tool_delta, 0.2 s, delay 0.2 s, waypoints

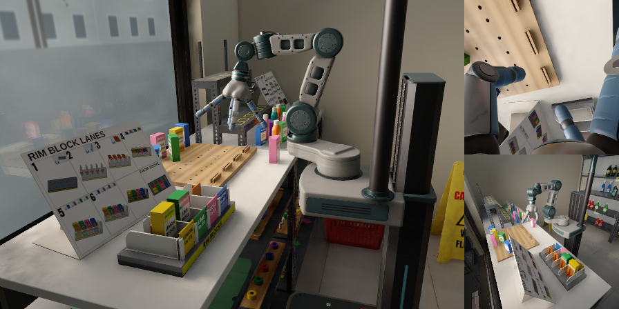R -14 311 1313, -21 98 -6, 7 -4 -100, 72, tips 0 -45 157, 124 0 138, 0 45 157, -124 0 138. Base. Camera 1395, -1 31 95, 100 4 0

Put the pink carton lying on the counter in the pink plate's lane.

R554417492507501519501t500500500i500500500m500500500r501500500 B500500499
